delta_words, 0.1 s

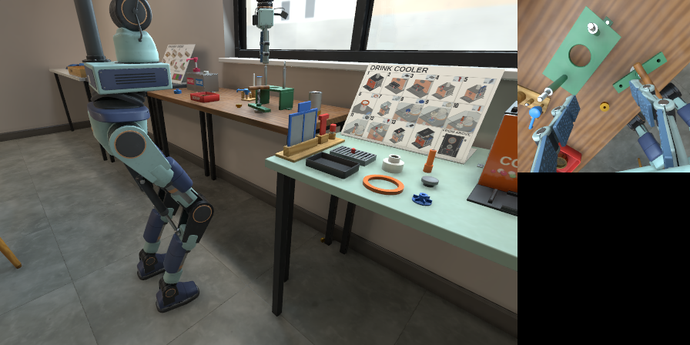R 24 37 1274, 0 100 1, 13 1 -99, 78. Base. Camera 1036, 0 42 91, 100 0 0

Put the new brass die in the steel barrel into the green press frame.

R right 45 up 14 near 30 cw 8
